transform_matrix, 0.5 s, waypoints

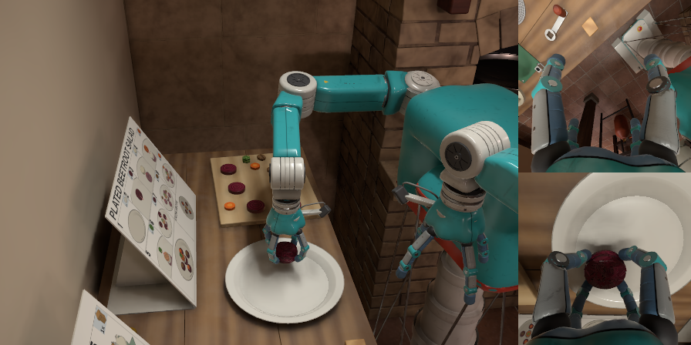R 462 -51 59, -1 0 -100, 79 62 -1, 53, tips 0 -33 123, 35 0 123, 0 33 123, -33 0 123. L 299 274 278, 0 0 -100, 0 -100 0, 126, tips 0 73 123, 73 0 123, 0 -73 123, -73 0 123. Base. Camera 730 781 835, -20 -82 -54, -97 24 0
right matrix: -0.619 0.785 -0.013 0.462 0.785 0.619 -0.002 -0.051 0.006 -0.011 -1.000 0.059; gripper: 0.053; thumb: 0.000 -0.033 0.123; index: 0.035 0.000 0.123; middle: 0.000 0.033 0.123; ring: -0.033 0.000 0.123
left matrix: 1.000 0.001 -0.001 0.299 0.001 -1.000 0.000 0.274 -0.001 0.000 -1.000 0.278; gripper: 0.126; thumb: 0.000 0.073 0.123; index: 0.073 0.000 0.123; middle: 0.000 -0.073 0.123; ring: -0.073 0.000 0.123
base: 0.000 0.000 0.000

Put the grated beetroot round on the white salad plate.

right matrix: -0.619 0.785 -0.004 0.475 0.785 0.619 -0.002 -0.009 0.001 -0.005 -1.000 0.048; gripper: 0.039; thumb: 0.000 -0.029 0.122; index: 0.029 0.000 0.122; middle: 0.000 0.027 0.122; ring: -0.028 0.000 0.122
left matrix: 1.000 0.001 -0.001 0.299 0.001 -1.000 0.000 0.274 -0.001 0.000 -1.000 0.277
